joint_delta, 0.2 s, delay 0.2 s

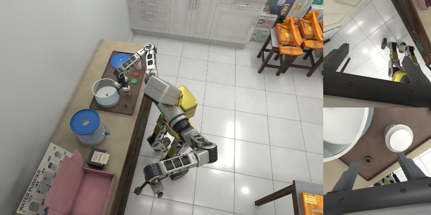R joints 81 120 -98 130 84 -75 -102, 198 -459 145, 0 0 -100, -93 -38 0, 81. L joints -7 137 20 80 135 -105 7, 369 400 508, 0 0 -100, 0 -100 0, 110. Torso joints 438. Base. Camera 469 626 1591, -27 -46 -85, -87 49 1

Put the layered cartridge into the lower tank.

R489543488477505523433500 B500500500
